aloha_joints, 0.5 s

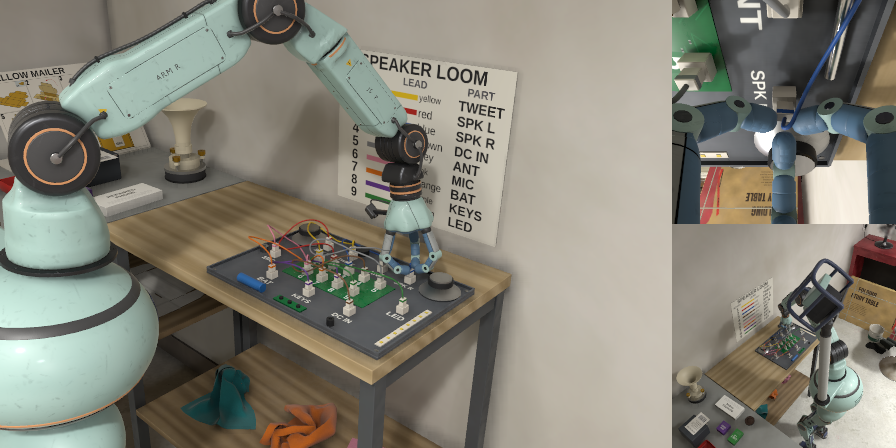R joints 23 50 85 -13 37 17, 521 -275 34, 0 -19 -98, 87 -49 9, 12, tips 0 -14 133, 11 9 133, -11 7 132. Torso joints 306. Base. Camera -412 -900 603, 69 61 -39, 67 -74 2
[0.400, 0.868, 1.478, -0.231, 0.645, 0.303, 0.08, 0.000, -0.014, 0.133, 0.011, 0.009, 0.133, -0.011, 0.007, 0.132, 0.306, 0.000, 0.000, 0.000]

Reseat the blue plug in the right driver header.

[0.398, 0.873, 1.478, -0.232, 0.640, 0.305, 0.16, 0.000, -0.019, 0.133, 0.018, 0.009, 0.132, -0.016, 0.010, 0.133, 0.306, 0.000, 0.000, 0.000]
